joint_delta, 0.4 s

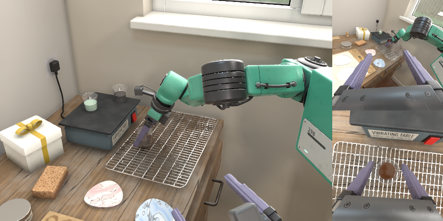R joints 105 -17 124 120 125 50 -84, 436 -475 46, 38 -27 -89, -57 -82 0, 71. L joints 38 43 -10 90 -59 86 -34, 449 116 327, 7 -97 -21, -91 -15 38, 80. Torso joints 687. Camera 594 457 687, -22 -84 -50, -97 25 0

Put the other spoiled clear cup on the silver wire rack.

R504499497502495502502501
